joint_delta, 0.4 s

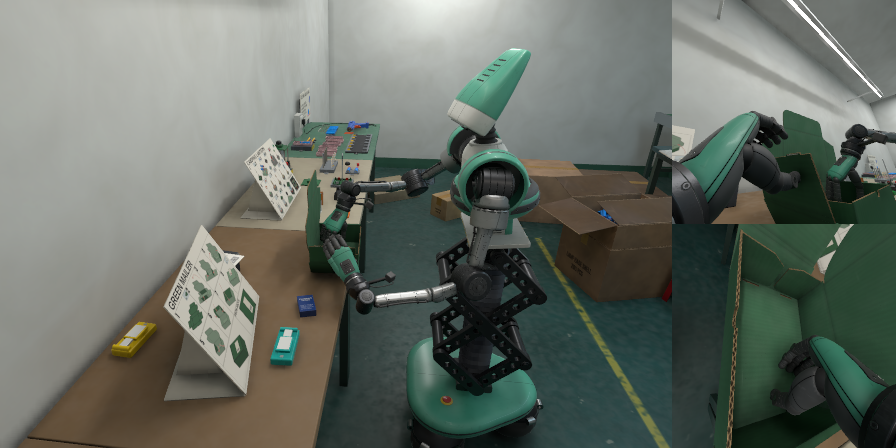R joints 49 24 -50 88 49 -73 -17, 532 -46 21, 1 -19 -98, 51 84 -16, 35, tips 15 22 124, 21 70 125, 4 72 125, -12 73 122, -28 75 109. L joints 9 12 18 84 129 -75 -70, 484 218 146, 32 -94 -12, -42 -3 -91, 54, tips 15 -12 124, 21 -81 126, 4 -81 125, -12 -82 122, -28 -84 110. Torso joints 259. Base. Camera 319 1517 824, 13 -90 -41, -99 -14 0

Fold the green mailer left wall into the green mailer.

R500500494490496496497499t500500500i500499501m500501500l500500500 L495497401516531583439498t500499500i500501500m500500500r500500500l500500500 B500500500
